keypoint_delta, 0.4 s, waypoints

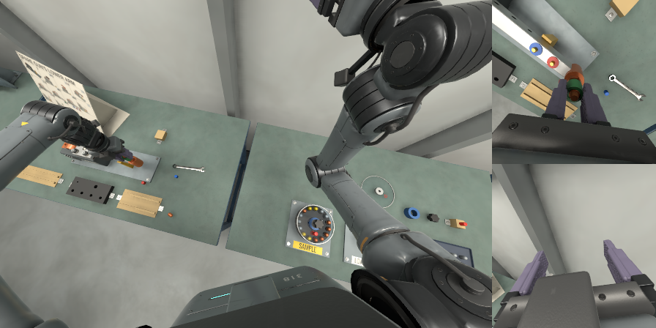R 154 156 369, -21 14 97, 98 0 21, 94. L -508 648 245, 0 100 0, 96 0 28, 26. Base. Camera 825, 0 95 31, 100 0 0

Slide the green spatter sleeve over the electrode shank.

L500509500476500492525500506
